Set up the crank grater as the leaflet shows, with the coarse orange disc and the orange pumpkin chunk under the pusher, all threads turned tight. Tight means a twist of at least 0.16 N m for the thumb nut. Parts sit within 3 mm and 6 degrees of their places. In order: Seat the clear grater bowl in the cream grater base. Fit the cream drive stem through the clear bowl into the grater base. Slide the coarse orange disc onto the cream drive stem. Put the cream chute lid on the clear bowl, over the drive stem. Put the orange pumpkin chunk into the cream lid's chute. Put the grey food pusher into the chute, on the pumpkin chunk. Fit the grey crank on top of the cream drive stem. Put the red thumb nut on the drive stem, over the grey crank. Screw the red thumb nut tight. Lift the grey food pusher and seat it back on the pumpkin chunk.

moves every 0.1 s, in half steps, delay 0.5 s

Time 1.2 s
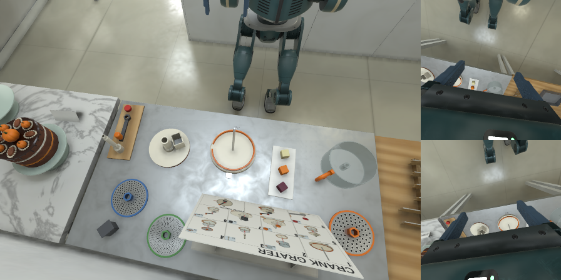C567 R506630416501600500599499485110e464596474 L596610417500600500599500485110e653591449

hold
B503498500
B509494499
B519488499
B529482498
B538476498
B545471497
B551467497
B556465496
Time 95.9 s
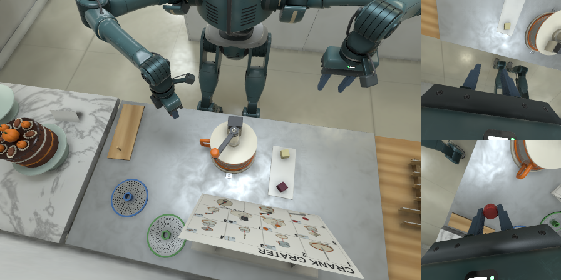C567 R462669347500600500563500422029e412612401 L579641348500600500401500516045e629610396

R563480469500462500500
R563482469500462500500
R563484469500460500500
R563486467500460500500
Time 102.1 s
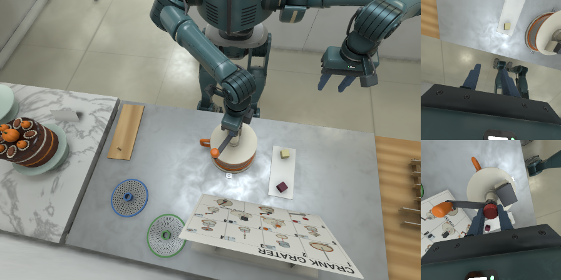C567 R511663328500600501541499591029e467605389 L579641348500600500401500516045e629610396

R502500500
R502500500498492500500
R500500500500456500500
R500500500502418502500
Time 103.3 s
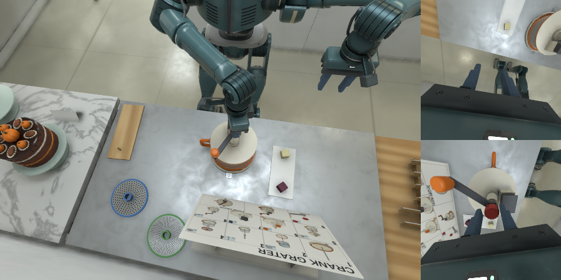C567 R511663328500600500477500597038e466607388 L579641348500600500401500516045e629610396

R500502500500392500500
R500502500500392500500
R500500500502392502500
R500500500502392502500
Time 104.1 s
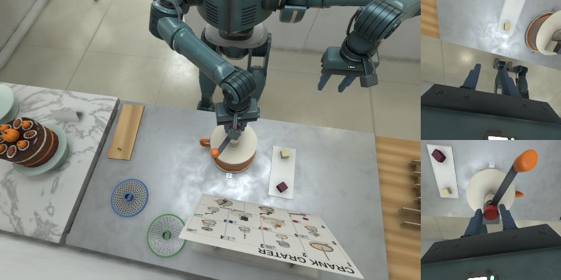C567 R511663328500600500402500480038e463610386 L579641348500600500401500516045e629610396

R502500500500392500500
R500500500502392500500
R500502502502392502500
R500502500502392502500
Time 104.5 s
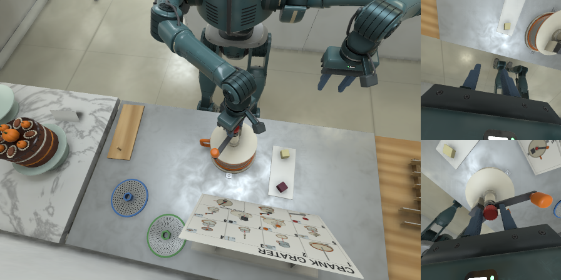C567 R510663328500600500452500412038e463613386 L578641348500600500401500516045e629609396

R500500500502392500500
R500500500502392500500
R500500500500392500500
R500500500500400500500
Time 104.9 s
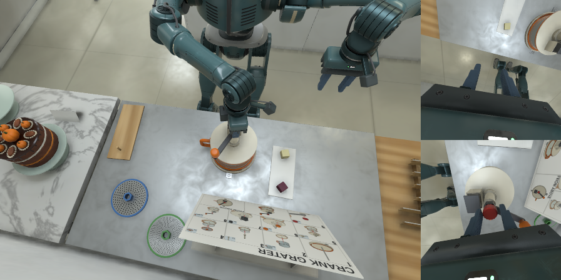C567 R511663328500600500527500404038e463614385 L578641348500600500401500516045e629609396

R500500500500436500500
R500500500502474500500
hold
R500500500500500500462
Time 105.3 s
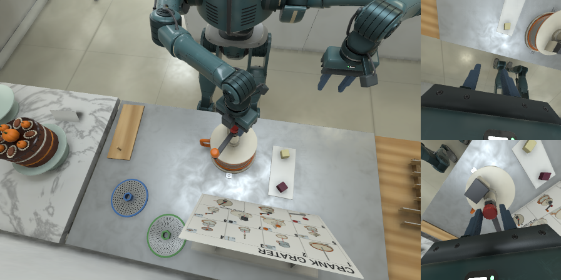C567 R510663328500600500581500441038e463615385 L579641348500600500401500516045e629609396

hold
R500500500
hold
R502500500500508500500
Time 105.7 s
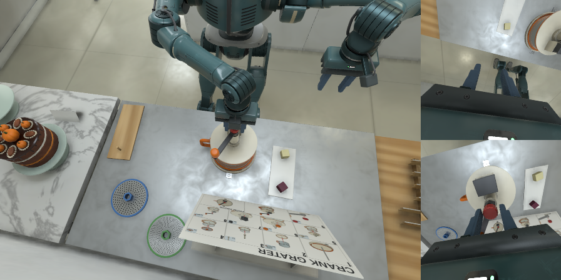C567 R510663328500600500599500486038e462616385 L579641348500600500401500516045e629609396

R502500500500544500500e506490502
R502500500498582500500
R502500500498602500500
R502498500498608500500
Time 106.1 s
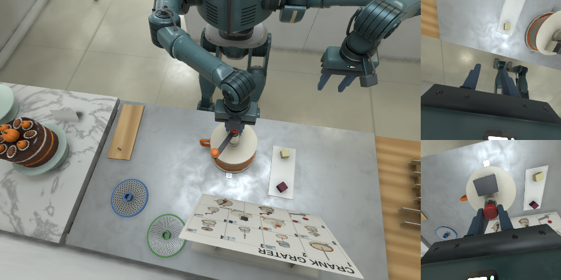C567 R510663328500600500599500486030e462616385 L578641348500600500401500516045e629609396

R502498500498608500500
R502498500498608500500
R504498498496608498500
R504498498496608498500
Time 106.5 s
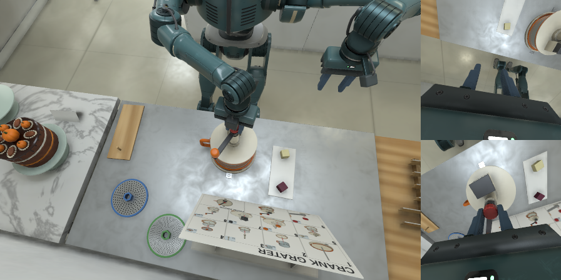C567 R510663328500600500591500458029e462614385 L578641348500600500401500516045e629609396

R504498498496608498500
R504498498496610500500
R504498496496610500500
R504498496496608500500
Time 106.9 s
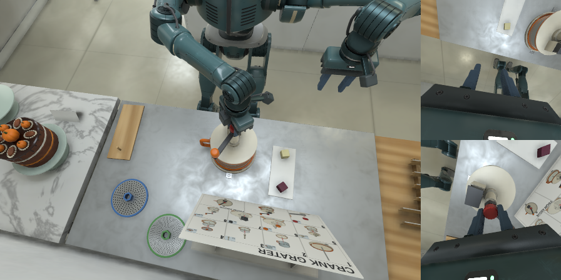C567 R510663328500600501536501407029e463614386 L578641348500600500401500516045e629609396

R502498496496608500500
R502498496496608500500e502484506
R502498494494608500500
R502498494494608500500
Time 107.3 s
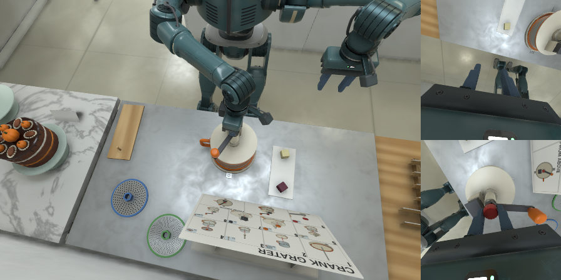C567 R510663329500600501452501412029e463612386 L578641348500600500401500516045e629609396

R502498494496610500500
R500498494496610500500
R500496494496610500500
R500496494496608500500
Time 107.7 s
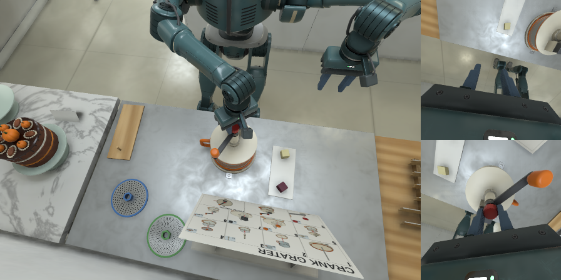C567 R510663329500600502408501461029e464611386 L578641348500600500401500516045e629609396

R500496494496608500500
R500496494496608500500
R498496494496610500500
R498496496496610500500
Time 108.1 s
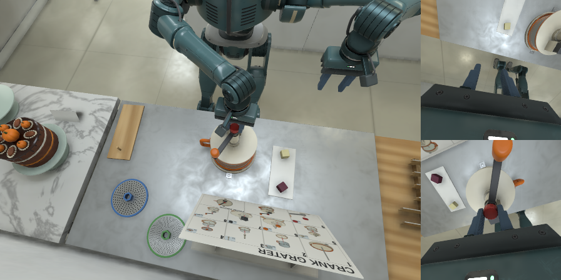C567 R511663329500600501407500536029e464609387 L578641348500600500401500516045e629609396

R498496496496610500500
R498496496496602500500e508484508
R498496496496566500500
hold
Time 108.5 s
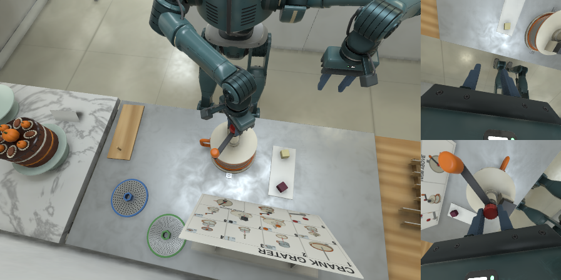C567 R511663329500600501458499591029e465608387 L579641348500600500401500516045e629609396

hold
hold
R498496496498500500510
R498496496498500500509
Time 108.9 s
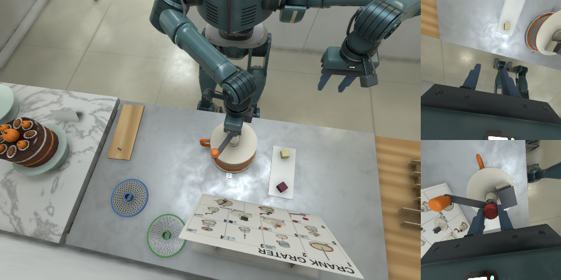C567 R511663328500600501533499595029e466606388 L579641348500600500401500516045e629610396

hold
hold
R500500502500476500500
R500500502500436502500
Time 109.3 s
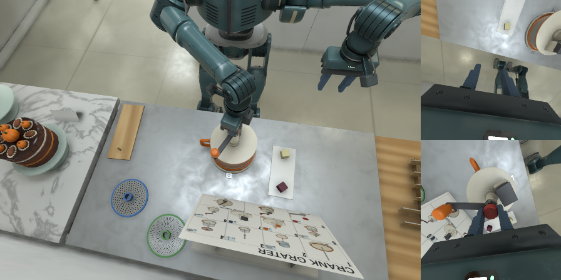C567 R511663328500600501543499590029e467606389 L579641348500600500401500516045e629610396

R500502500500404502500
R500502500502394502500
R500500500502392500500
R500500500502392500500
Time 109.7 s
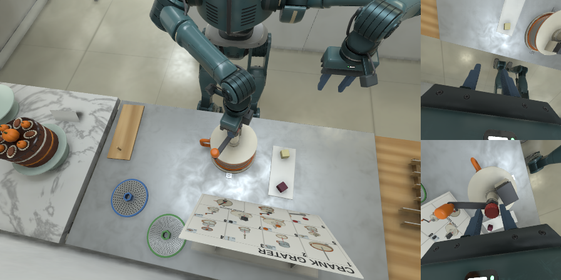C567 R511663328500600500542500591038e467605389 L579641348500600500401500516045e629610396

R500500500502392500500
R500502500502392502500
R500500500500392502500
R500500500500392500500
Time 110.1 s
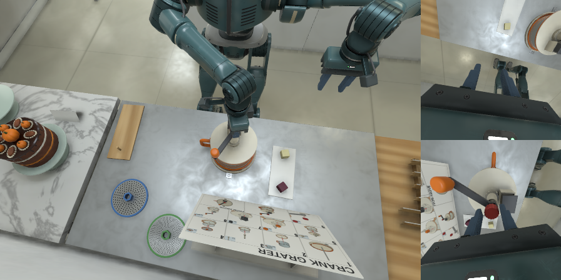C567 R511663328500600500478500597038e466607388 L579641348500600500401500516045e629610396

R500500500502392500500
R500500500502392500500
R500500500502392502500
R500500500500392500500
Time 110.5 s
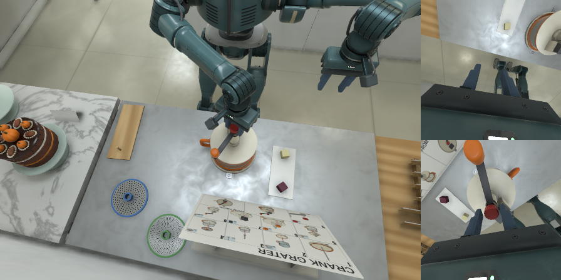C567 R511663328500600500411500546038e465609387 L579641348500600500401500516045e629610396

R502502500502392500500
R500500500502392500500
R500500500502392502500
R500500500500392500500
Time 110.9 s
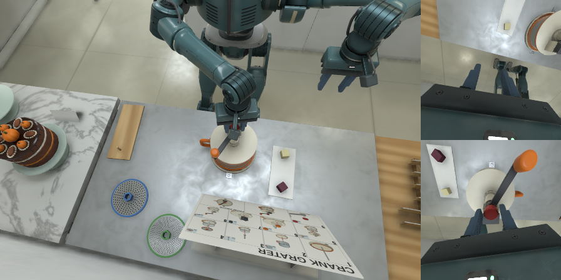C567 R511663328500600500402500480038e464611386 L579641348500600500401500516045e629610396

R502500500502392500500
R500500500502392500500
R500500502502392500500
R498500500500392500500
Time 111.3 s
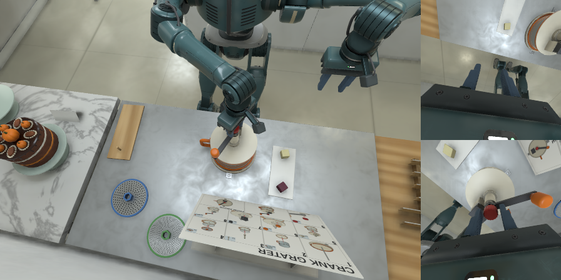C567 R511663328500600500444500417038e464612386 L579641348500600500401500516045e629610396

R500500500500392502500
R502500500502392502500e504498502
R502502500502392502500
R500500500502392500500
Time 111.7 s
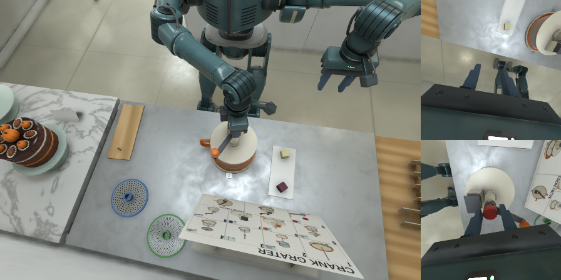C567 R511663328500600500527500404038e463614385 L579641348500600500401500516045e629610396

R500500500502416500500
R498500500500456500500
hold
R500500500
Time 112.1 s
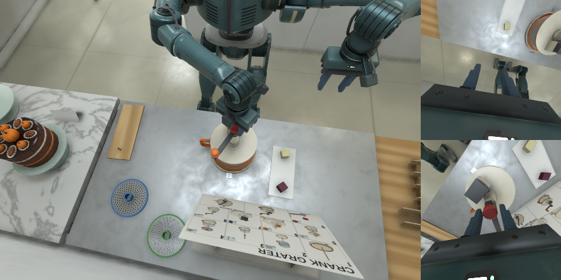C567 R511663328500600500581500441038e463614385 L579641348500600500401500516045e629609396

R500500500500502500462
hold
R500500500
hold
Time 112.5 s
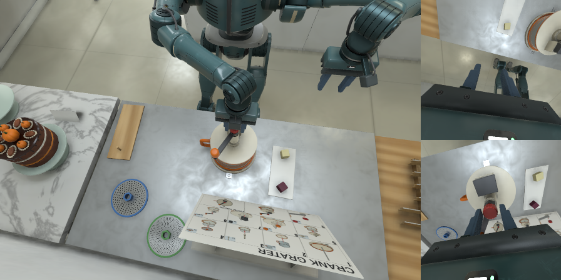C567 R511663328500600500599500486038e463615385 L579641348500600500401500516045e630609396

hold
hold
R502500500500522500500
R502500500500564500500
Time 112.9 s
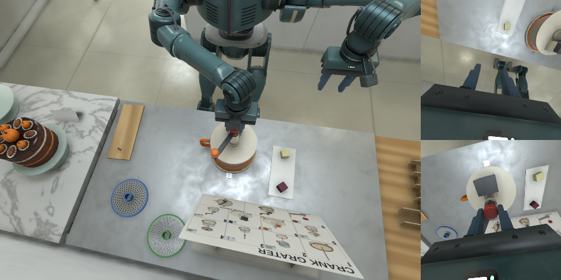C567 R510663328500600500599500485030e462615385 L579641348500600500401500516045e630609396

R502500500498596498500
R502500498498606498500
R502500498498608498500
R502498498498608498500
R502498498498608498500
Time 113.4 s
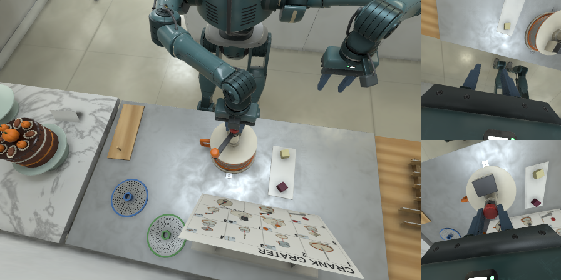C567 R510663328500600500597500475030e462615385 L578641348500600500401500516045e630609396

R502498498496608500500
R502498498496608500500
R502498498496608498500
R502498496496610498500e500486504
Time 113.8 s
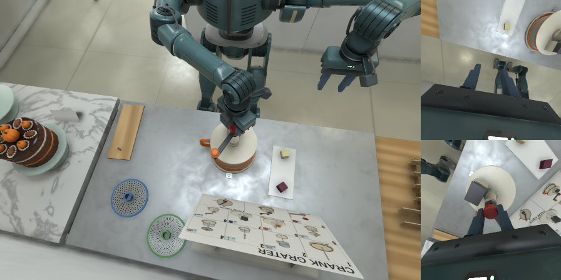C567 R510663328500600501553501415030e463614385 L578641348500600500401500516045e629609396

R502498496496610500500
R502498496496608500500
R502498496494608500500
R502498496494608500500
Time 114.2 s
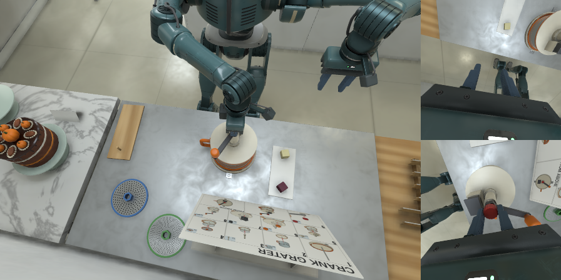C567 R510663328500600501480501402030e463613386 L578641348500600500401500516045e629609396

R502498496496608500500
R502498496496608500500
R500498496496610502500
R500496496498610500500
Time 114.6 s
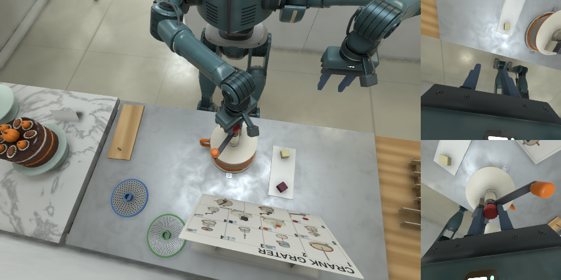C567 R510663329500600501417501444030e464612386 L578641348500600500401500516045e629609396

R500496496498608500500
R500496496498608500500
R500496496496608500500e510486504
R500496496496610500500
